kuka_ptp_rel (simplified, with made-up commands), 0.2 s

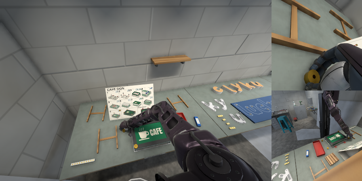R joints 57 28 -121 61 -19 -3 104, 492 -125 834, 0 0 -100, 76 65 0, 19, tips 12 25 104, 20 58 105, 5 57 105, -9 36 47, -18 35 43. Torso joints 880. Base. Head -28 42. Camera 125 -42 1608, 66 -34 -67, -47 -89 0

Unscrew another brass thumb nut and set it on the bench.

PTP_REL {A1 -0.08, A2 0.03, A3 0.11, A4 -0.07, A5 -0.05, A6 0.06, A7 -0.05}
GRIP(21.4)
SET_thumb({thumb_x -0.3, thumb_y -7.1, thumb_z 1.2})
SET_index({index_x 0.5, index_y 4.6, index_z 0.3})
SET_middle({middle_x 0.0, middle_y 4.4, middle_z 0.4})
